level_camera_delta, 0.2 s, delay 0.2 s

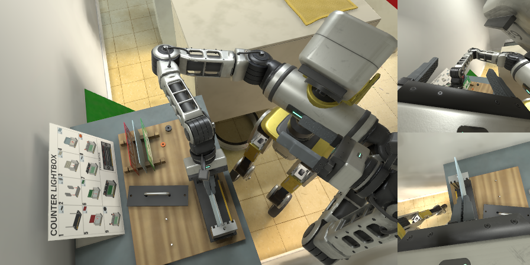R 16 718 181, 14 85 -51, -96 0 -27, 2. L 175 414 217, -72 6 69, 61 53 59, 110. Base. Camera 1845, -2 89 46, 100 3 0

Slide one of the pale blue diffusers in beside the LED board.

R498511505496500498498 L500500500 B500500500
